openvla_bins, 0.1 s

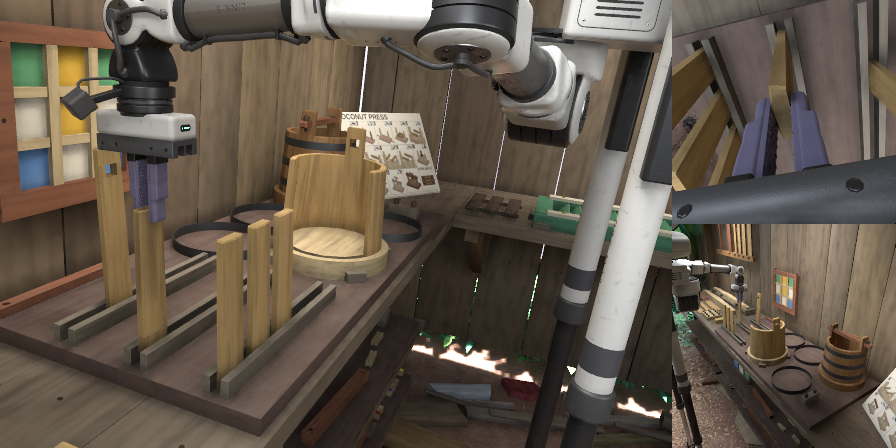R -232 -17 683, -5 96 27, -93 -14 34, 12. Base. Camera 430, 10 -95 -29

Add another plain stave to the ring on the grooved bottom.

133 113 128 128 130 129 0 128 128 128
